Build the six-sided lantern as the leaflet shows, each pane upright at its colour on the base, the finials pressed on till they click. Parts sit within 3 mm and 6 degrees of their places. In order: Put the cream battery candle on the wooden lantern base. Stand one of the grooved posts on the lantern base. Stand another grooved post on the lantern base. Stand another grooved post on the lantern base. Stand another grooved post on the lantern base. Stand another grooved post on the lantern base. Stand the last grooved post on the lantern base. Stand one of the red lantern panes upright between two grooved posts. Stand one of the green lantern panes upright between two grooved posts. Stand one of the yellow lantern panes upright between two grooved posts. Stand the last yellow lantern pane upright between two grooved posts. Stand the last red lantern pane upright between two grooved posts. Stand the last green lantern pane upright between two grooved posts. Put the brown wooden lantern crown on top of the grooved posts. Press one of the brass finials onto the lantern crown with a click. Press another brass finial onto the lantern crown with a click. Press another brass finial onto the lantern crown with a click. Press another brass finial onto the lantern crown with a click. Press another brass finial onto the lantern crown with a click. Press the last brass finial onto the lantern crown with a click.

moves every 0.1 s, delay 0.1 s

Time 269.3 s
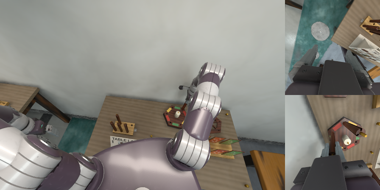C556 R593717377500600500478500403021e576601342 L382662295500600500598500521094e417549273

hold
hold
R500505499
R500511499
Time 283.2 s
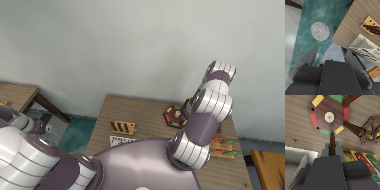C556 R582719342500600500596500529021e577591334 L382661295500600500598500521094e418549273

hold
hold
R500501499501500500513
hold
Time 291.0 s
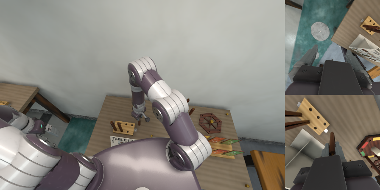C556 R500712341500600500568500573021e505585333 L382661295500600500598500520094e418549273

R557495527500516500500
R557495528500515500500
R557495528500515500500
R557495528500516500500
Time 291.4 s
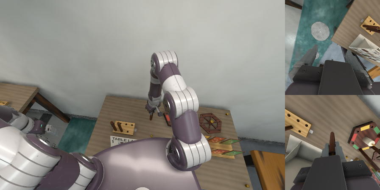C556 R524711352500600500583500556021e526584342 L382661295500600500598500521094e418549273

R557496526500516500500
R556499524500515500500
R552502522500513499500
R537507516501509499500
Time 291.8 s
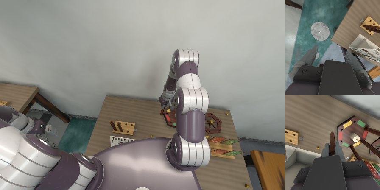C556 R547710363499600500593501536021e546585344 L382661295500600500598500521094e418549273

R520511509501506499500
R508507504
hold
R500499499
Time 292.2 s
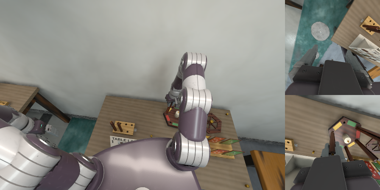C556 R557714367500600500596500526021e554589345 L382661295500600500598500521094e417549273

hold
hold
hold
hold
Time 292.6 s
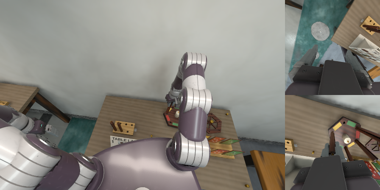C556 R557714368500600501596500526021e554589345 L382661295500600500598500521094e418549273

hold
hold
R500499499
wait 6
R501501499
R502503499500499500500
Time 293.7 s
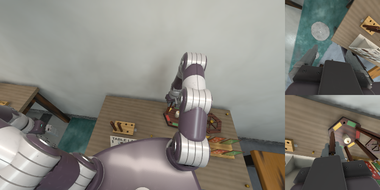C556 R557714368500600500596500526021e554590345 L382661295500600500598500521094e418549273

R502505498
R502505499
R501506499
R500505499
